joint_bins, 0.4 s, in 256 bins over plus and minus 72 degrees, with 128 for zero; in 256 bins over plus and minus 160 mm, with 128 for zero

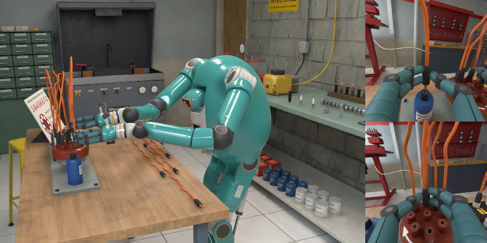R joints 71 -4 -38 57 -41 -63 164, 710 79 197, 99 -9 -11, -9 -100 0, 9, tips 0 -14 145, 12 11 146, -12 12 146. L joints 46 50 -30 90 6 -21 145, 713 246 195, 96 -27 -9, -26 -96 4, 10, tips 0 14 144, 12 -12 146, -12 -13 146. Torso joints 472. Base. Camera 813 1664 595, -33 -91 -25, -94 35 -1

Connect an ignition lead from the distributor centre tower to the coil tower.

131 127 128 118 126 133 134 0 128 122 133 128 132 131 128 132 131 130 124 127 121 127 131 126 0 128 133 131 128 124 130 128 124 130 128 128 128 128
